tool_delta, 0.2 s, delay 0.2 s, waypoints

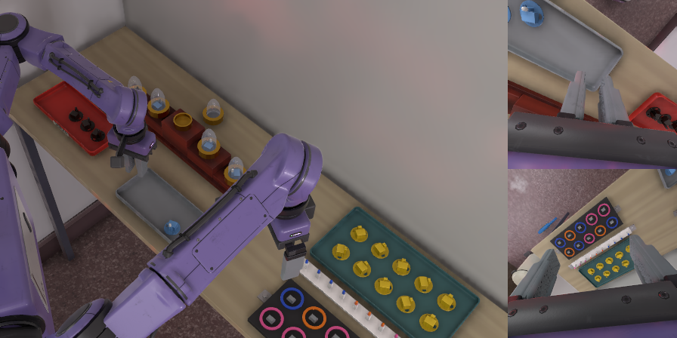R 80 908 533, 0 100 0, -34 0 94, 94. L -217 1208 907, 0 100 1, -93 -1 38, 21. Base. Camera 1323, 4 80 60, 100 -5 0

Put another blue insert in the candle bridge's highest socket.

R500500500500500500500 L551408517501500499500 B500500500
